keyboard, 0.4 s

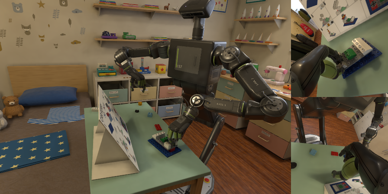R -33 338 1025, 0 100 0, 97 0 -25, 34, tips 15 13 125, 15 81 126, 6 44 75, -10 40 66, -21 39 60. L 165 500 734, -2 100 -1, 86 2 50, 10, tips 15 -34 124, 23 -59 125, 6 -58 125, -10 -43 56, -22 -42 51. Base. Camera 553, 1 35 94, 100 -4 0

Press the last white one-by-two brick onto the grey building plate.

R> x1 L> d1 r6 w3 x10
